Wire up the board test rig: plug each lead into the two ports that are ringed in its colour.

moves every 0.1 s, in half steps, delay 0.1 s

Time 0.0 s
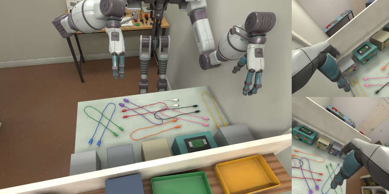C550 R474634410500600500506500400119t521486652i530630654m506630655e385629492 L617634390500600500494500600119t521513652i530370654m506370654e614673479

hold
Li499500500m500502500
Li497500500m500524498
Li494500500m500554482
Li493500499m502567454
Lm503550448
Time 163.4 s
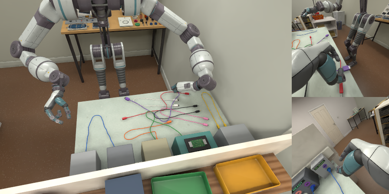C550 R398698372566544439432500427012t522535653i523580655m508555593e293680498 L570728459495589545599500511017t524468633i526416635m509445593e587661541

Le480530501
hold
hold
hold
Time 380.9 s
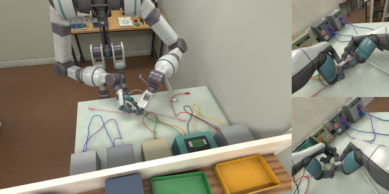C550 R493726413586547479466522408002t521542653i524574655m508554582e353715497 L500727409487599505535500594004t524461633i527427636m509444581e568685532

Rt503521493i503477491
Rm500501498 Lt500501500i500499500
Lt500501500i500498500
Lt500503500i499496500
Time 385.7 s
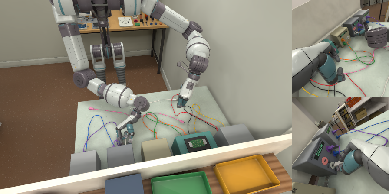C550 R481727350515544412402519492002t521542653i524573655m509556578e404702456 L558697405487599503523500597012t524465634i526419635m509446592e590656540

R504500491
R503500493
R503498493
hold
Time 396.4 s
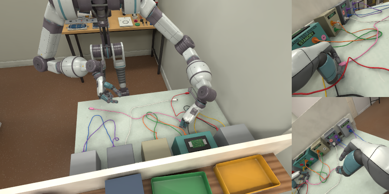C550 R463705418584548475463519409013t521535653i523582655m509554593e323703495 L571737394488599507552500585000t524458632i527429635m509446585e578673521

R504504484500504500500t500503499i500497499m500500499 Lm500500496
R509506469499510502500t501510498i501491498m500500497
R514508456499518504500t500501500i500499500m500500499e553526494
R519508449499524504500t501507499i501494499m500500498e570532494 Lm500499498
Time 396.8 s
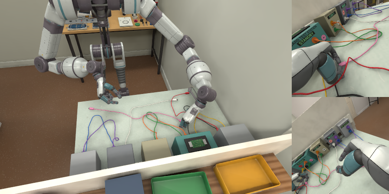C550 R464706415584548473460518410008t521538653i523578654m509554592e326705495 L571737394488599507552500585000t524458633i527429635m509446581e578673521

R521510439498530506500t499496501i499503501m500500502e589538497
R523512432497532507500e604540496
R527512427497536507500e617536490 Lm500498499
R529514423499538508500e621530484
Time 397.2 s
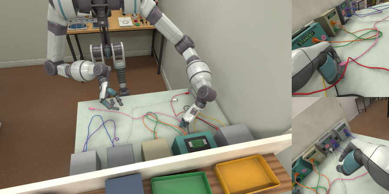C550 R467708402575550457444516419007t521539653i523578654m509554593e342712493 L571737394488599507552500585001t524458633i527429635m509445579e578673521

R528514421498540510500t500499500e625522479
R528514419498540510500e625514474
R528514419498540510500e625506468
R530514419498540510500e623498463
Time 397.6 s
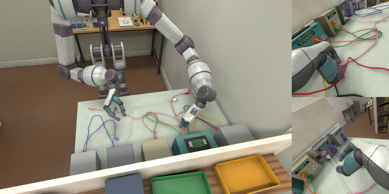C550 R472711386559553439424511436009t521537653i523579655m509554593e366716489 L571737394488599507552500585001t524458633i527429635m509444578e578673521

R529516421498540510500e621490458
R529518421499538508500e617482454
R527520427501536509500e602474444
R525520433501534509500e578464422
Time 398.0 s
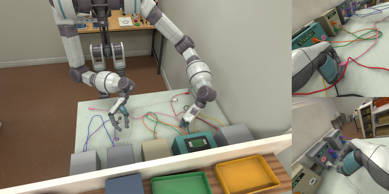C550 R477714369538556426409505458009t521537653i523579655m509554593e389714481 L571737394488599507552500585001t524458633i527429635m509444578e578673521

R520522441500528506500e553460415
R515524448500522504500e535460423
R510524461501512503500e518468441
R507516471e508478460
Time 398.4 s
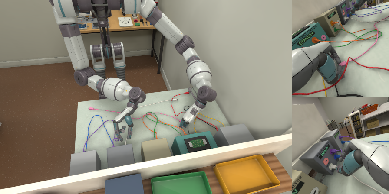C550 R480719357519557420403501477009t521537653i523579655m509554593e402707466 L571737394488599507552500585001t524458633i527429635m509444578e578673521

R502512484e498488476
R503506493502500501500e496492482
Re495496485
hold
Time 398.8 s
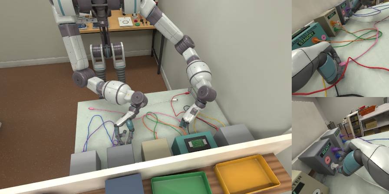C550 R481721353517557420402500479009t521537653i523579655m509554593e402704460 L571737394488599507552500585001t524458633i527429635m509444578e578673521

hold
hold
hold
R502512494
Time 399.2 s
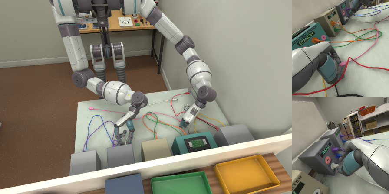C550 R481721353517557420402500479009t521537653i523579655m509554593e402704459 L571737394488599507552500585001t524458633i527429635m509444578e578673521

R502524488
R503532486
R502528488
R503518493
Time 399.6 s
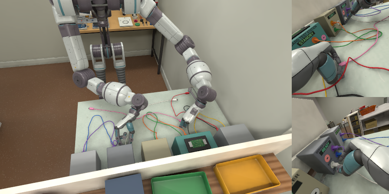C550 R481725351517557420402500480009t521537653i523579655m509554593e403703459 L571737394488599507552500585001t524458633i527429635m509444578e578673521

hold
hold
Rt500501500i500499500
Rt500505500i500496500
hold
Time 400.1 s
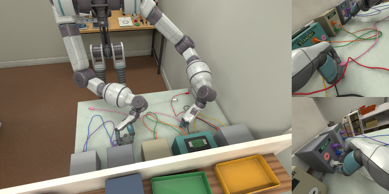C550 R481727350517557420402500479009t521537653i523579655m509554593e404703459 L571737394488599507552500585001t524458633i527429635m509444578e578673521

Ri500496500
Rt500504500i500496500
Rt500504500i500496500
Rt500503499i500497499m500500499
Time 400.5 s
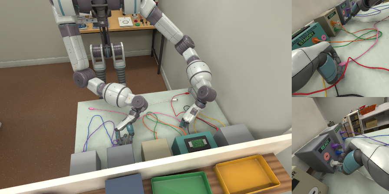C550 R481727350517557420402500479002t521542653i524574655m509554593e404703459 L571737394488599507552500585001t524458633i527429635m509444578e578673521

Rt501514495i502486495m500500497
Rt503524491i505476490m500499496
Rt503525490i505475489m500499496
Rt503525490i504475489m500500496
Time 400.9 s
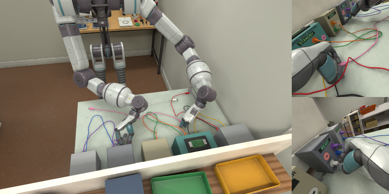C550 R481727350517557420402500479000t522548652i526568654m509554591e404703459 L571737394488599507552500585001t524458633i527429635m509444578e578673521

Rt502526489i502474488m500500496
Rt503523490i504476489m500500496
Rt503522491i504478490m500500496
R503502497t502515495i502484494m500500496
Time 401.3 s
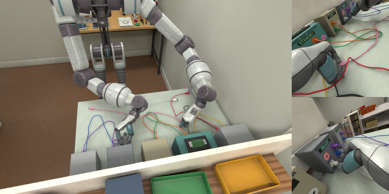C550 R481727350517557420402500479000t521549652i526568654m509554586e404703459 L571737394488599507552500585001t524458633i527429635m509444578e578673521

R506498489t499508498i497491497m500500496e498488482
R507498486m500500496e498484476
R508500484
R506504483t502508498i501492498m500501498 Li501506497
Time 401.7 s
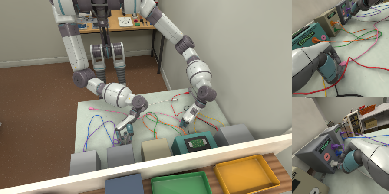C550 R481726350516557420402500480000t520548652i525568654m509554581e403702457 L571737394488599507552500585001t524458633i527429635m509444578e578673521

R507504481t502506498i501494498m500502499 Li501507497
R508504479t502504499i500496499m500502499 Lt500493498
Rt502502499i500497499m500501501
R508504479t502501500i500498500m500499503
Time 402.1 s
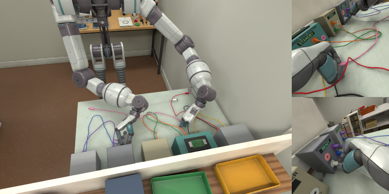C550 R481726350516557420402500480000t520548652i525568654m509556579e404702456 L570737394488599507552500585001t524458633i527429635m509444578e578673521

Rm500499504
Rt502502500i500497500m500499504
Lt501496499i501505498
Rt501501500i500498500 Lt501497499i501504498m500501501
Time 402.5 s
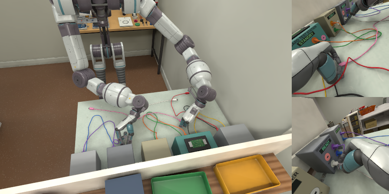C550 R482726350516558420402500480000t520548653i525568654m509555582e404701456 L570737394488599507552500585001t524458633i527429636m509444578e578673521

Ri500499500m500500502 Lm500501502
R506506483m500500503
R505504487t501500500m500500504 Lm500500502
R503502493i500499500
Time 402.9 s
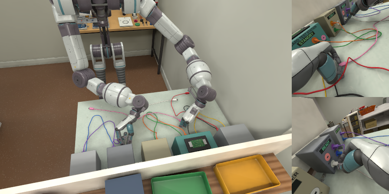C550 R482726350516557420402500480000t520548653i525569655m509555585e404702456 L570737394488599507552500585001t524458633i527429636m509445580e578673521

R501502498t501500500m500500502 Lt501495498i501505498
R501502498t501498500i500501500m500500502 Lm500500499
Rt500493500i499506500m500500503 Lt501494498i501506497m500500498
Rt500490501i499510500m500500504 Lt501493498i501507497
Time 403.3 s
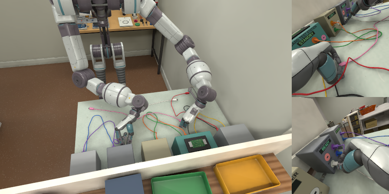C550 R481726350517557420402500480000t521547653i524569655m509554588e403702457 L571737394488599507552500585001t524459633i528429635m509445581e578673521

Rt500490500i499510500m500500504
Ri499508500
hold
hold
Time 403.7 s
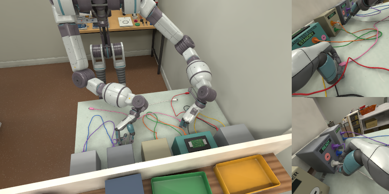C550 R482726350517557420402500479010t521537653i523579655m509554593e403702457 L571737394488599507552500585001t524458633i528429635m509445579e578673521

hold
hold
R496484516i500502500
R493466531
R484446543e469512510
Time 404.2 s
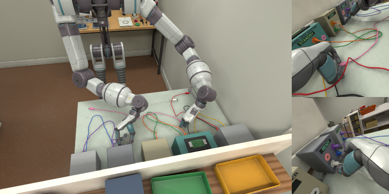C550 R481725351517557420402500479012t521536653i523582655m509554593e402702457 L571737394488599507552500585001t524459633i528430635m509445579e578673521

R472436541e462510505
R450432526i499500500e449508500
R431436506i500499500e440504495
R431454479t500499500e445498486
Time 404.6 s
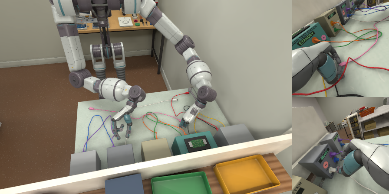C550 R476713359517557420402500479013t521535653i523583655m509554593e395705459 L571737394488599507552500585001t524458633i528429635m509445579e578673521

R446476461i500499500e462494482
R473502453e485492482
R494516459e501492485
R505518476
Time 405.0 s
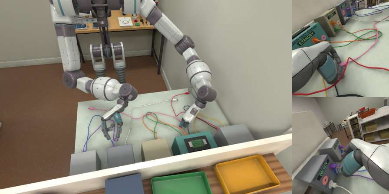C550 R465707353517558420402500479013t521535653i523582655m509554593e387704456 L571737394488599507552500585001t524458633i528430635m509445579e578673521

R504508489
hold
hold
hold
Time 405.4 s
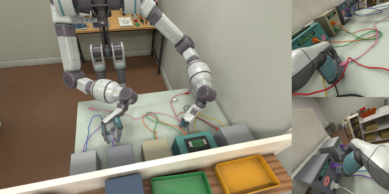C550 R465709350517557420402500479013t521534653i523582655m509554593e388703455 L571737394488599507552500585001t524458633i528430635m509445579e578673521

R502512494
R502522490
R501528485
R503526486
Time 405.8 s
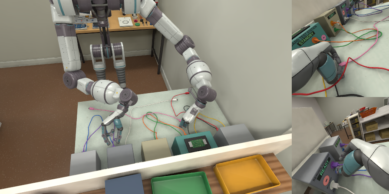C550 R465712348517557420402500480013t521534653i523582655m509554593e388703455 L571737394488599507552500585001t524458633i528430635m509445579e578673521

hold
R501508498
R500500500
Rt500502500i500496500
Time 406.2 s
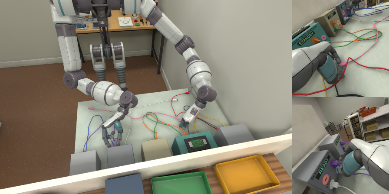C550 R465715347517557420402500479013t521534653i523582655m509554593e389703455 L571737394488599507552500585001t524458633i528430635m509445579e578673521

Rt500506500i501493500
Rt500509500i501490500
Rt500509500i501494500
Rt500503500i500495500
